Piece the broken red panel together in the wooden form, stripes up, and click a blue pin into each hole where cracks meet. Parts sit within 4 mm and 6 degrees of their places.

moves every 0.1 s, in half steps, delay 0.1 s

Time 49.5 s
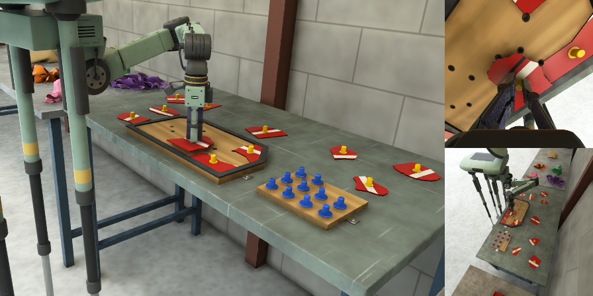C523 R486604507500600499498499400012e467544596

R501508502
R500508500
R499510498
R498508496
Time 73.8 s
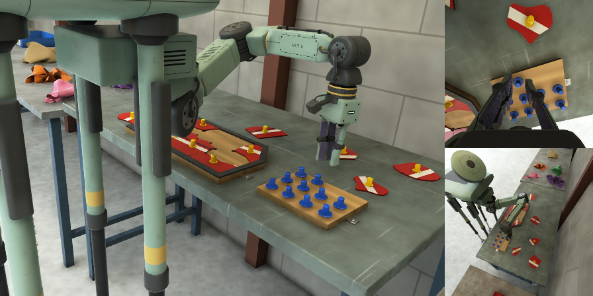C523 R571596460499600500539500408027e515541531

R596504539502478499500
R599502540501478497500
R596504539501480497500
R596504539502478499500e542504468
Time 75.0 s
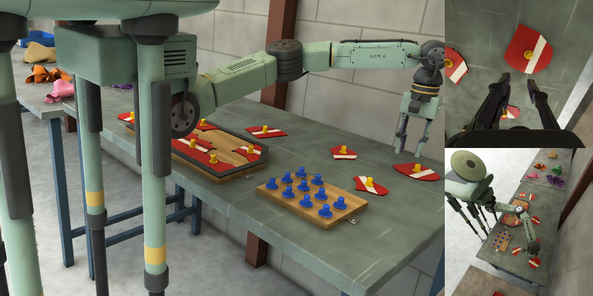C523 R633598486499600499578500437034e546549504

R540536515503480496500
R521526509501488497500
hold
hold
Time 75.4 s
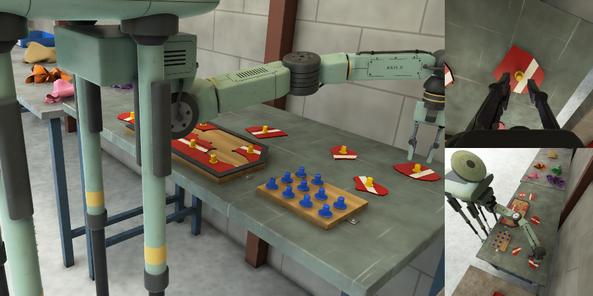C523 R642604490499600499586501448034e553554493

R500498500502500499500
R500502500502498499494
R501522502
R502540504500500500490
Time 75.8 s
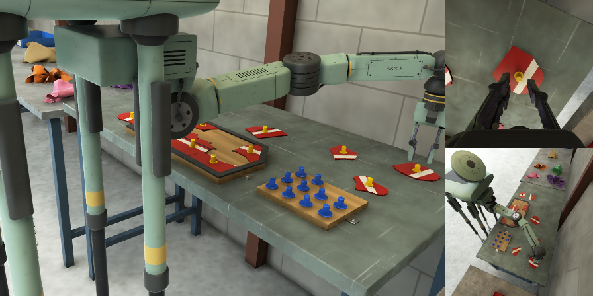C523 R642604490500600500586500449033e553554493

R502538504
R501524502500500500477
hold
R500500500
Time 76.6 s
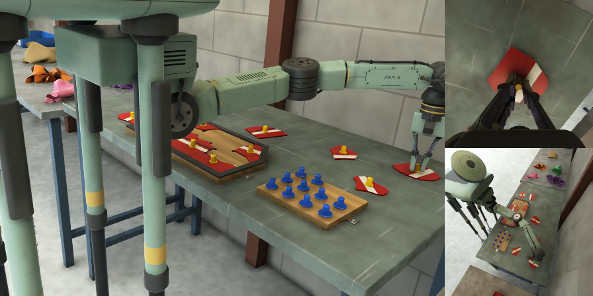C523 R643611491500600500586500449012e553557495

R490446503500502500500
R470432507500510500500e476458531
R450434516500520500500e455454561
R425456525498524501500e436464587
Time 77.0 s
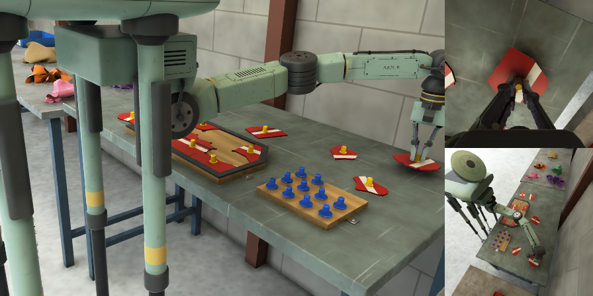C523 R640602491500600500584500446011e550552498

R405478531498526501500e419474603
R396494531498524501500e412482598
R393500533499526503500e411490587
R393502533499526503500e408490575
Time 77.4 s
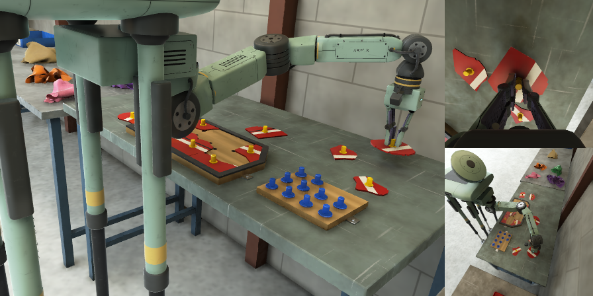C523 R621596497501600501573500432011e534546518

R393500533499526503500
R396500531499524503500
R396502531499524503500
R396502531497526504500e406502544
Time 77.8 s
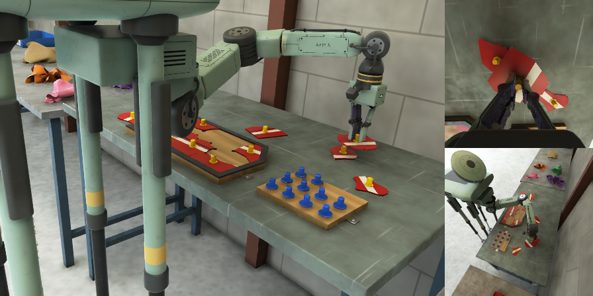C523 R599596504501600501559500420011e513544533

R395500532499526503500e402500537
R396500531499524503500e399504532
R396500531499524503500e399510527
R397500533499526503500e398514521
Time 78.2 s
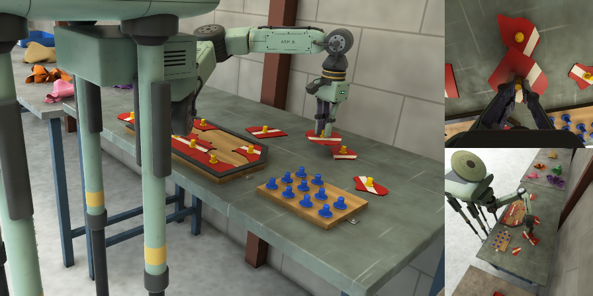C523 R576596510501600501544500410011e492545541

R396500534498526501500e392516515
R396500531498524501500e395518507
R396500531499526503500e394524503
R396500531499526503500e395526495
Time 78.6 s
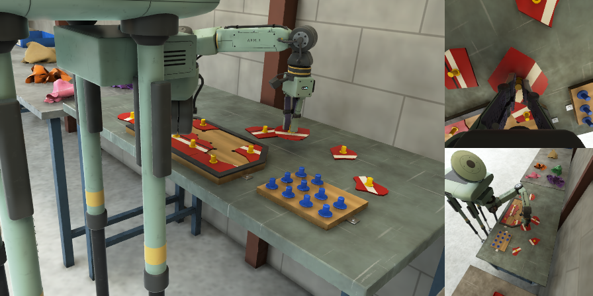C523 R554596517501600500526500404011e468548544

R399500532499524503500e388508483
R396502534501524502500e383492468
R395500532500526500500e383502461
R396500531498526501500e386496450
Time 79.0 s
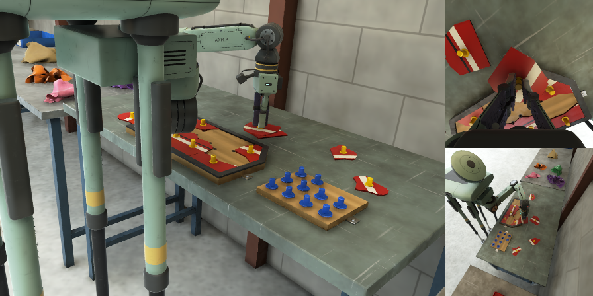C523 R532596524500600501508501400011e444550540

R396502531499526503500e391502445
R403508530501524502500e401502440
R414516526500522500500e415504439
R440530519498516501500e443512458
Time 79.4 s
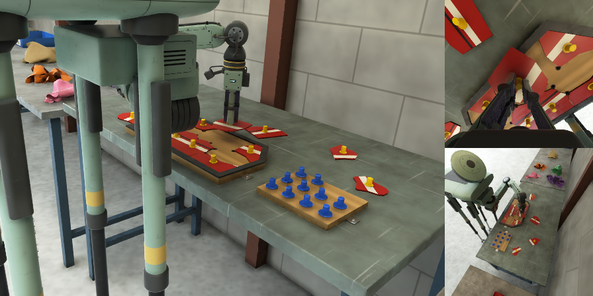C523 R510597530500600500489501401011e420551528

R465540512501510502500
R487530505
R496510502500502500500
hold
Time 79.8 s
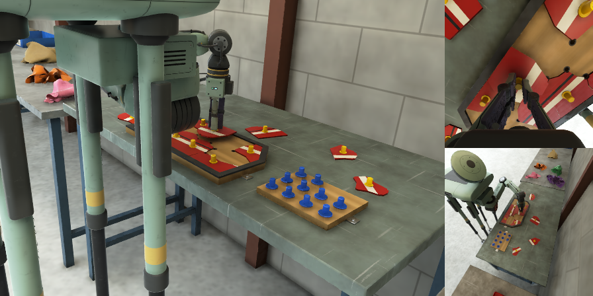C523 R501604533500600501480501402011e412555522

hold
R502502499
R502506499500502500500
R500508500
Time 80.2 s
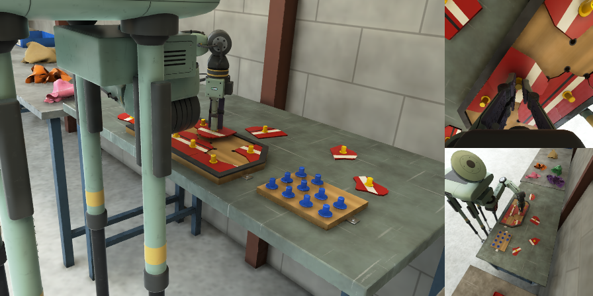C523 R501604533500600500480500402011e412555522

R501508502
R500508500
R500510500
R500508500
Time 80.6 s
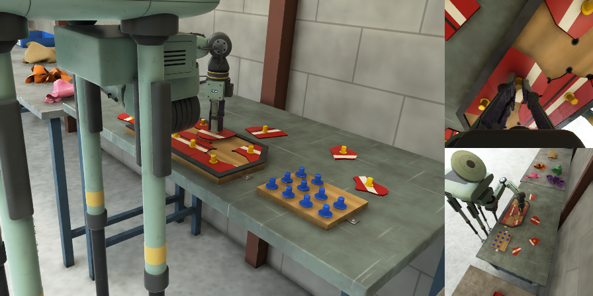C523 R501606533500600500479500402011e412556523

R498504501
R498502501
hold
hold
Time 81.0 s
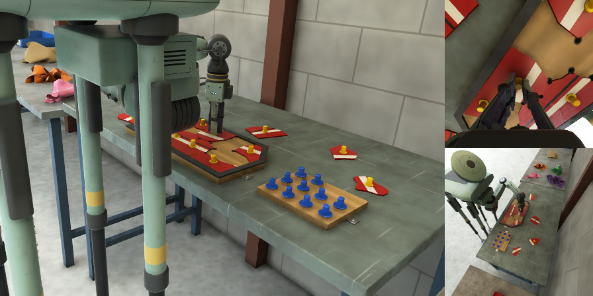C523 R500607533500600500479500402011e411557522

R500500500500500500512
hold
hold
hold
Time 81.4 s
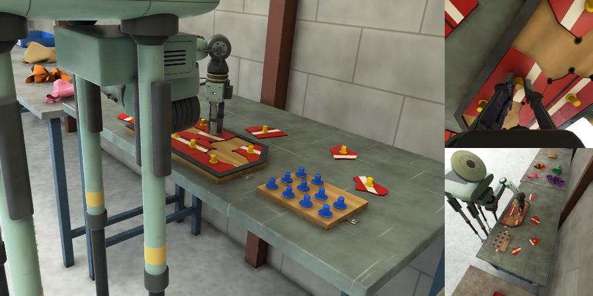C523 R500607533500600500479500402023e411557522

R500496500
R502478499
R502458499
R500448500e505470497
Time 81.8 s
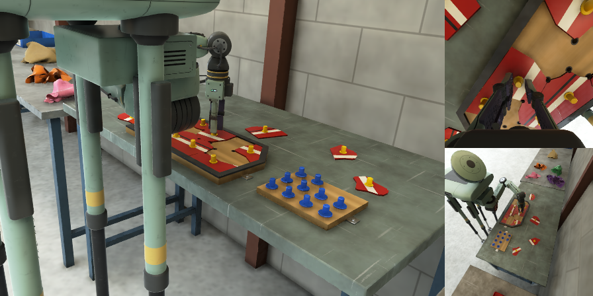C523 R501604533500600500479500402023e412556522

R500448500e504468495
R500468500
hold
hold
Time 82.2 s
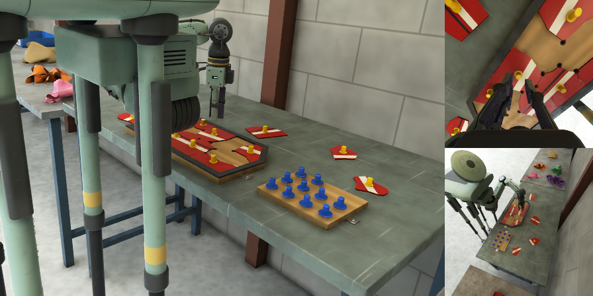C523 R501595533500600500479500402023e412551522

hold
B499500500
B491500500
B476500500
B461500500
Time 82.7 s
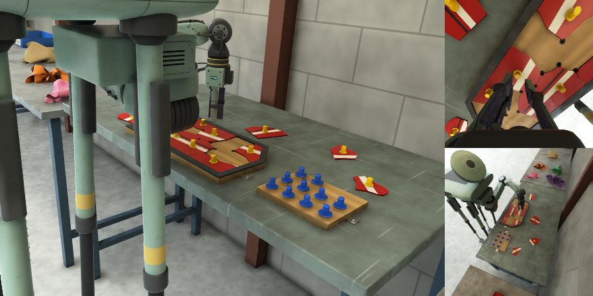C523 R499596532500600500479500402023e412551521

B451499500
B447499500
B451499500
B463500500
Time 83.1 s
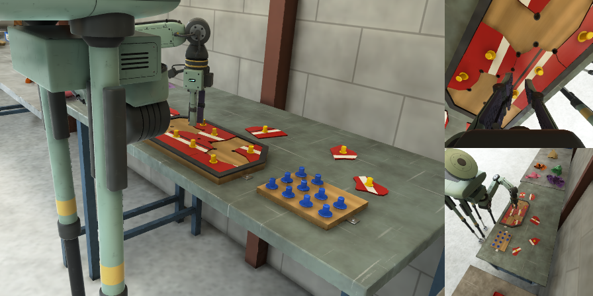C523 R483595518500600500479500402023e397551509

B478500500
hold
hold
hold
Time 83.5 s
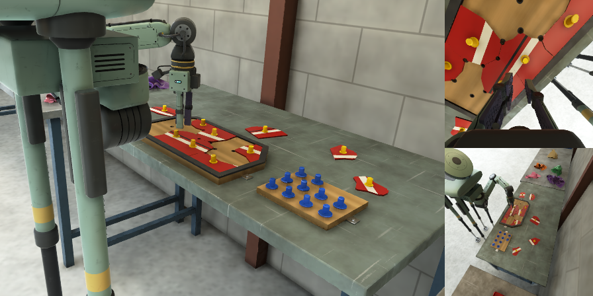C523 R477595512500600500479500402023e388551501

hold
hold
hold
R525498491500486500500
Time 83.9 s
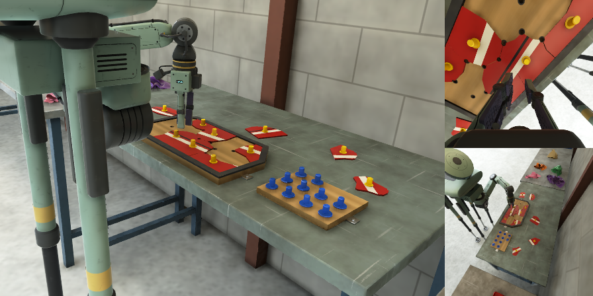C523 R477595513500600500479500402023e389551502

R552498479500474500511
R574500469500470500500
R589502463500468500500e580452539
R599504460500468500500e596446539
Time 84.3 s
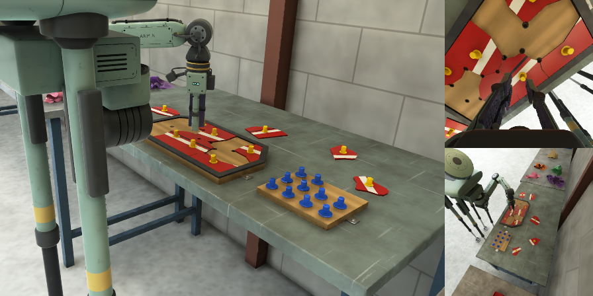C523 R489595508500600500497500400030e397546507

R603502460500468500500e606474545
R607502458499468498500e616494546
R607504458501468497500e618496536
R605502459501468497500e619506531
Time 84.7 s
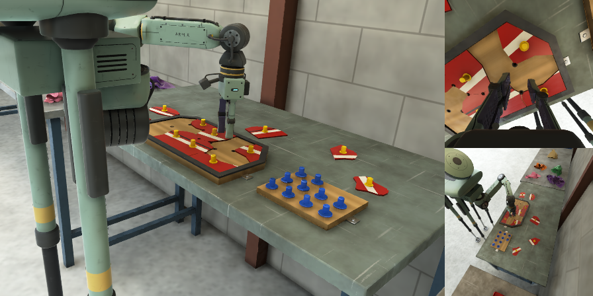C523 R512596499499600500521500402034e420539516

R604502457499470498500e619506522
R608502455499468498500e624512515
R603502460502468499500e619516506
R607502458502468499500e617506493
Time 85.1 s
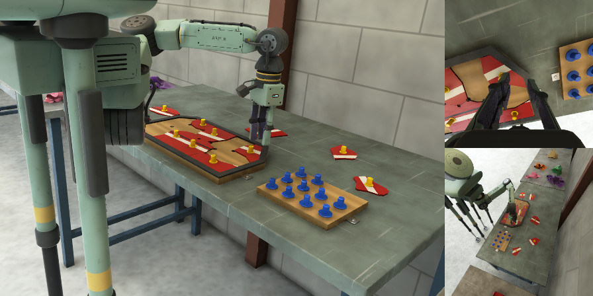C523 R534596490499600500543500410034e447540521

R607504458501468497500e612492480
R605502459501468497500e606490472
R605502459501470497500e602492465
R607502458499468498500e602496458
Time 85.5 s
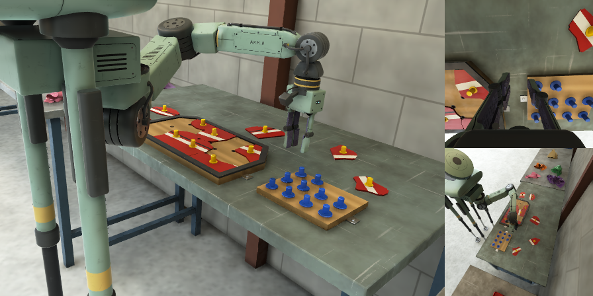C523 R557597481499600500563501423034e472540518

R603502460499468498500e598500454
R607502458501468497500e598502447
R603504460501470497500e591506442
R602508461501468497500e588510436
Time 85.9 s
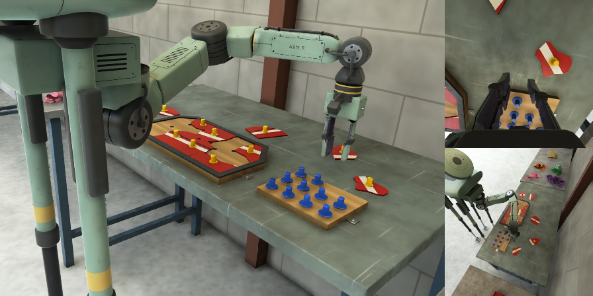C523 R580597472499600500579501439034e494540508

R590514465501468497500
R566526475501470497500
R544538485501470497500
R523528497501480497500
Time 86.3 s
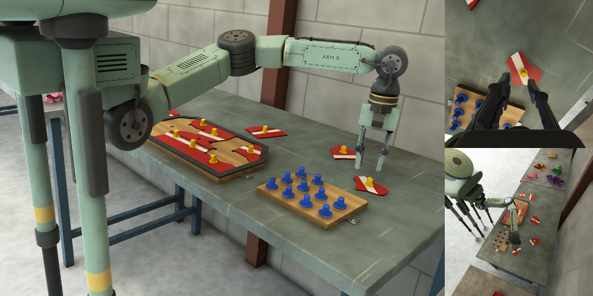C523 R597602465499600500591501459034e511543495

hold
R499500503
hold
hold
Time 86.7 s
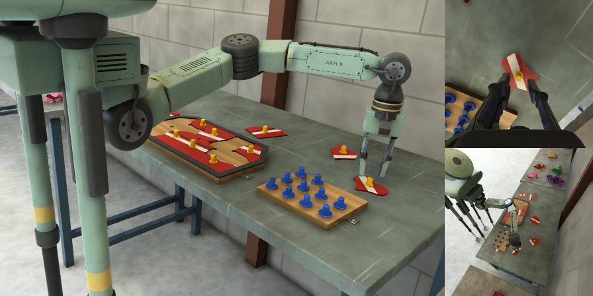C523 R599604465500600500594500465034e513545494

hold
hold
R501498502
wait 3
R501524502500500500493
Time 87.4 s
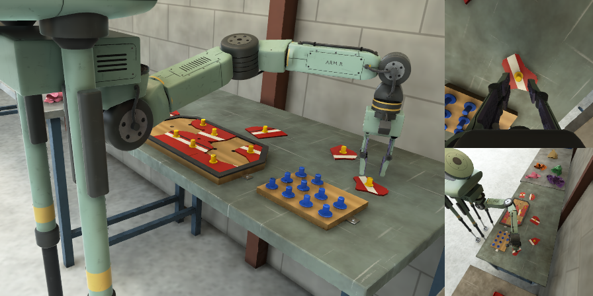C523 R599604465500600500594500465034e513545494

R501544502500500500489
R501542502e504514503
R500524500500500500470
R500506500
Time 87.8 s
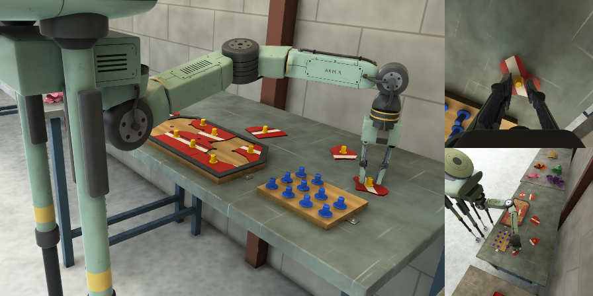C523 R599611465500600500594500465023e514548495

hold
hold
hold
R498472501
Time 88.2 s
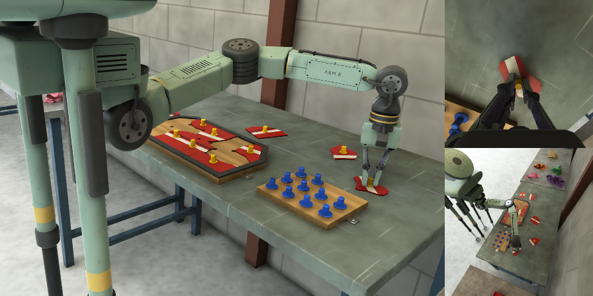C523 R599612465500600500594500465012e514548495

R493446504500504500500
R478432514500516500500
R463440524501530502500e466468521
R446458538499538503500e449472537
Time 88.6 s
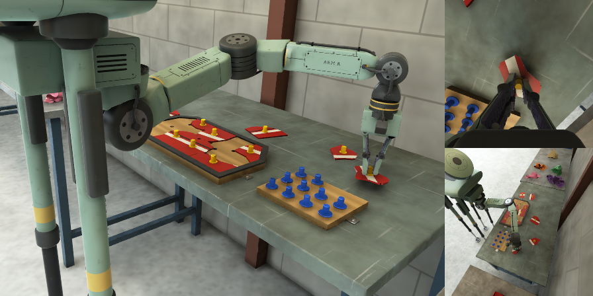C523 R597603466501600500592500460011e511545496

R432478546498538501500e436484550
R426492552498540501500e428496557
R424498553501540502500e426496552
R423502551501538502500
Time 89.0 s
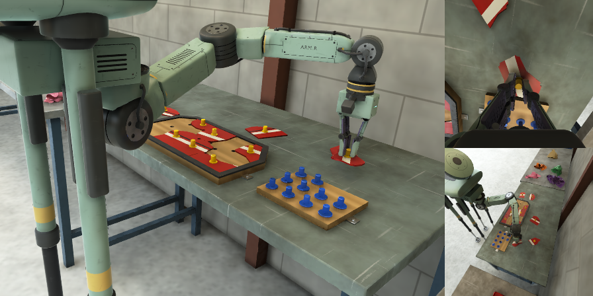C523 R584596476501600500576499436011e498540506

R421500552499538503500
R422500554499540503500
R424502553498540501500e422508536
R423502551500538500500e419504530
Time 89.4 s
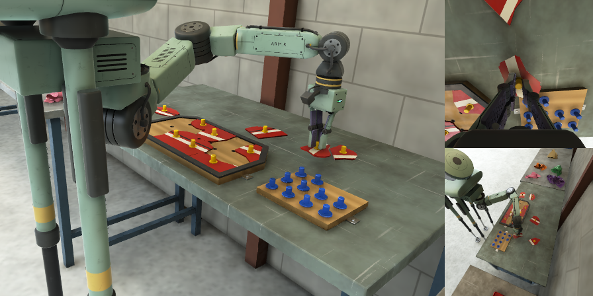C523 R567596487500600500555500416011e481542515

R423500551501538502500e420506525
R424500553501538502500
R426500552499538503500
R422500554499540503500
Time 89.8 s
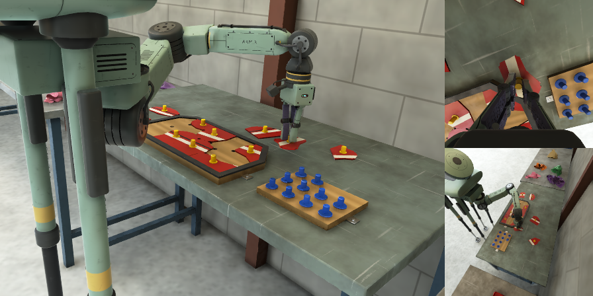C523 R550596497501600500529500404011e463543521

R425500550500538500500e419516510
R424500553500538500500e416512505
R423500551501540502500
R425500550501538502500
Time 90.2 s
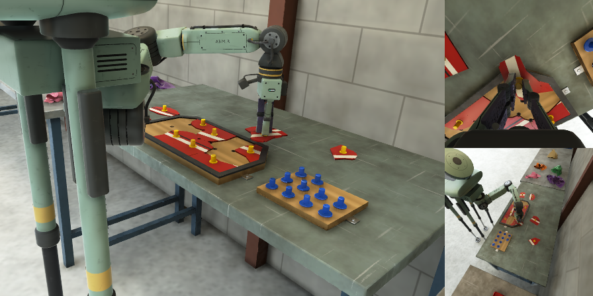C523 R533596509501600500500500400011e445548524

R426500552501538502500
R426500552499538503500e424502486
R423500551498540501500e420484478
R423500551500538500500e424496477
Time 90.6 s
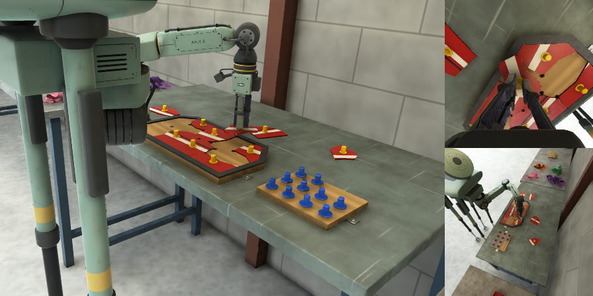C523 R517596520500600500471500404011e428552522

R423500551500538500500e431510478
R426500552501540502500e435492472
R424500553501540502500e438490470
R423498551501538502500e443508474
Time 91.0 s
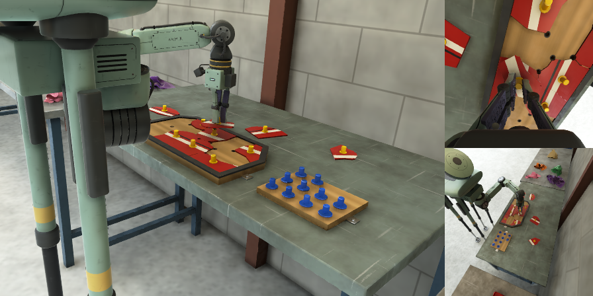C523 R500596531500600500445500417011e412551517

R425502550500538500500e448516476
R431510549500540500500e453498471
R437522543500538500500e458498473
R456532528501526502500e474510485
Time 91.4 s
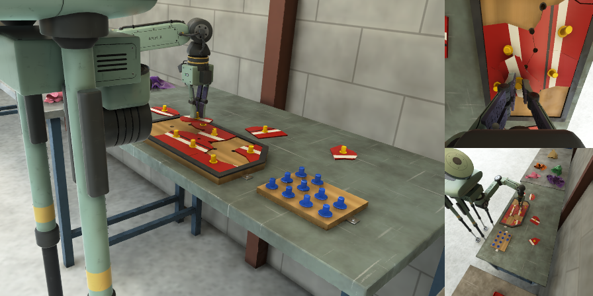C523 R484597542500600500423500436011e400552511

R478536514501514502500e485518494
R494526506e496514500
R498510501500502500500e497504499
hold
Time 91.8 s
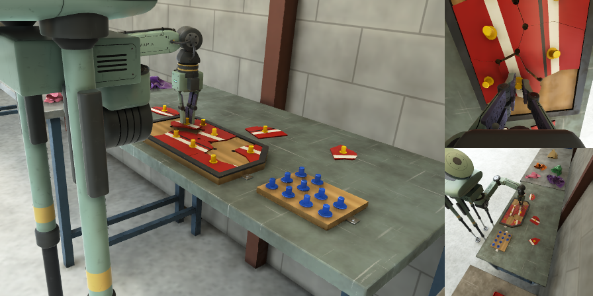C523 R478604546500600500415500447011e396555509

R500498500
R500500500
R500504500500498500500
R500510500
R500514500
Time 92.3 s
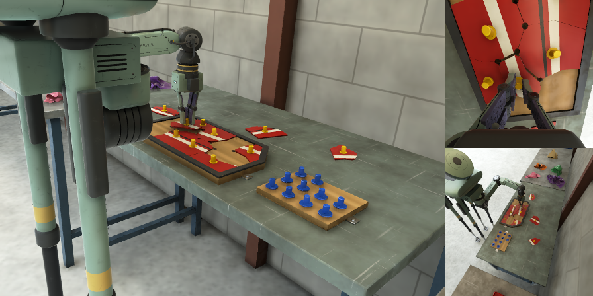C523 R478604546500600500415500447011e396555509

R502512499
R504508498
R504506495
hold
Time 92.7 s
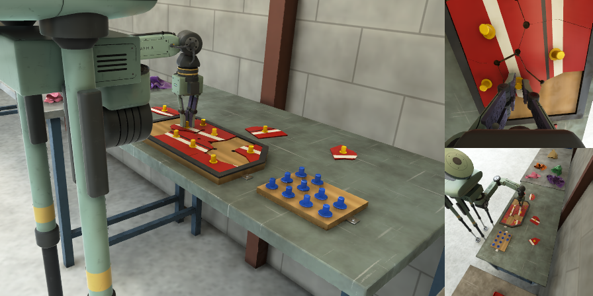C523 R478607545500600500416500446011e396556509

R502500499
hold
hold
R500500500500498500511
hold
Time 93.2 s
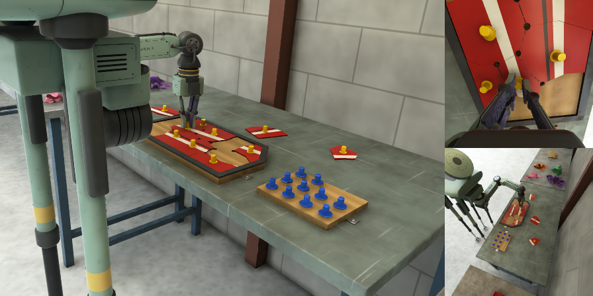C523 R478607545500600500416500446011e396556509

hold
hold
R500496500
R504474500
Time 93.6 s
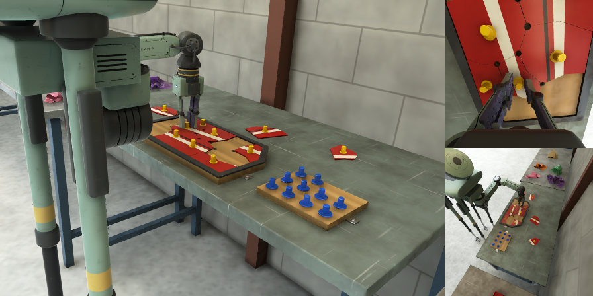C523 R478607545500600500416500446023e396556509

R513452502500498500511
R541456508500488500500e536468517
R571472514500476500500e562468530
R590488519500470500500e580478539
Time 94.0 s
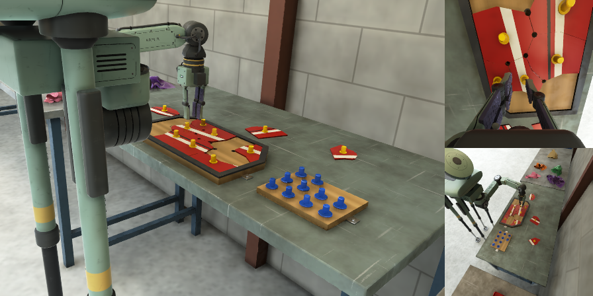C523 R484599546500600500420500441030e400552511

R597496520500470500500e586484537
R598500517502470499500
R601500518502468499500
R602500520502468499500e597492525
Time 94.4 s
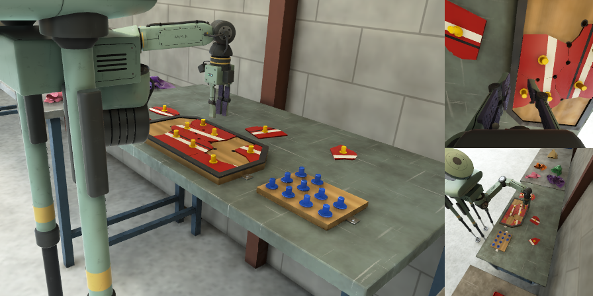C523 R505598550500600500435500424034e419548519

R602500520502468499500e599492519
R599500519502470499500e601494514
R597502520502470499500e601502509
R595508519502468499500e598506504
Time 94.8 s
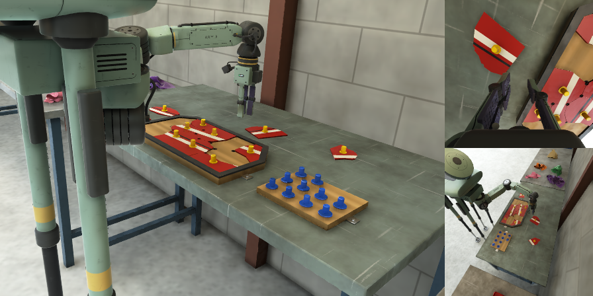C523 R527598555500600499454499411034e440547523

R586516517502468499500e588506498
R562528514502470499500
R539536509502472499500
R516528505502482499500
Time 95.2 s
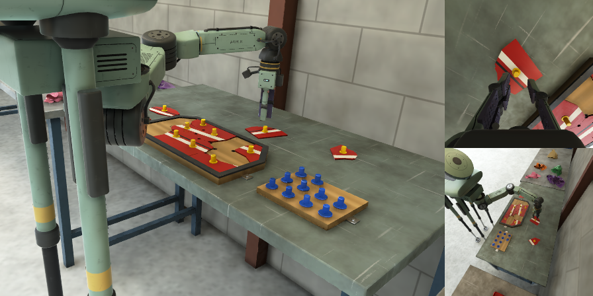C523 R543602558499600500476499403034e459549523

R504510503
hold
hold
R500522500500500500493
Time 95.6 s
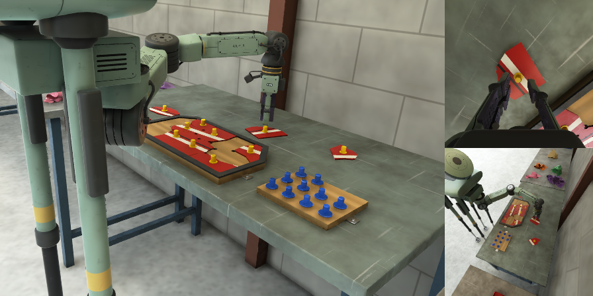C523 R544604558500600500481500402034e461551524

R500540500500500500489
R501538502
R500524500500500500471
hold
